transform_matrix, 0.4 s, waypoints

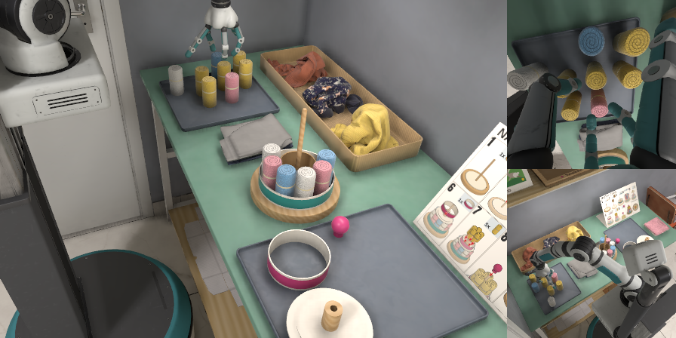R 577 325 934, 0 0 -100, 42 -91 0, 59, tips 0 -38 147, 113 -37 129, 22 30 147, -22 30 147, -112 -37 129. Base. Camera 91 -933 1574, 34 69 -65, 91 -42 3
matrix: 0.908 0.419 0.001 0.577 0.419 -0.908 -0.004 0.325 -0.001 0.004 -1.000 0.934; gripper: 0.059; thumb: 0.000 -0.038 0.147; index: 0.113 -0.037 0.129; middle: 0.022 0.030 0.147; ring: -0.022 0.030 0.147; little: -0.112 -0.037 0.129
base: 0.000 0.000 0.000

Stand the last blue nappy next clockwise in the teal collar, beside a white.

matrix: 0.949 0.315 0.002 0.592 0.315 -0.949 -0.004 0.406 0.000 0.004 -1.000 0.916; gripper: 0.060; index: 0.114 -0.037 0.128; little: -0.113 -0.037 0.129
